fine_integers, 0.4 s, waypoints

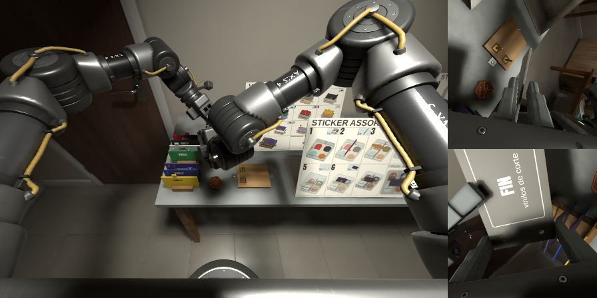R 495 63 193, 63 39 -67, -62 -27 -74, 84. L 554 21 213, -38 -62 -69, -63 -38 68, 14. Base. Head 0 50. Camera 127 0 617, 64 0 -77, 0 -100 0
49478,6320,19324,-19971,12502,-4645,8439,55432,2116,21316,21092,-10042,-1017,1394,0,0,0,17,8723

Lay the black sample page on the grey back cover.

49433,6024,19120,-20086,12808,-4340,7450,55661,2624,21792,21079,-10080,-1058,1390,-3,0,4,12,8722
